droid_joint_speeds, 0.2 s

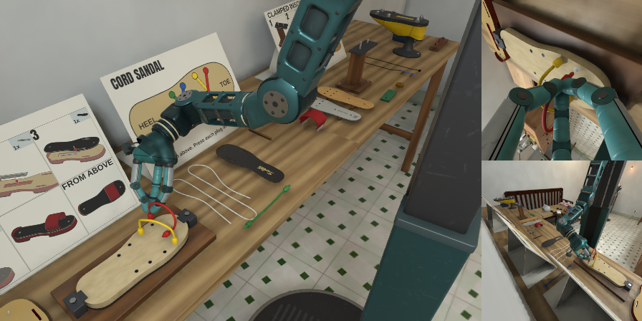R joints 2 11 63 74 -78 109, 407 178 90, -24 61 -76, -55 -73 -41, 0, tips 0 -6 154, 6 4 154, -8 5 153. Torso joints 833. Base. Camera -73 564 669, 42 -67 -62, -85 -52 -1

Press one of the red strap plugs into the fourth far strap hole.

[-0.15, 0.32, -0.28, -0.24, -0.47, -0.35, 1.00, 0.000, 0.000, 0.000, 0.000, 0.000, 0.000, 0.000, 0.000, 0.000, 0.000, 0.000, 0.000, 0.00]
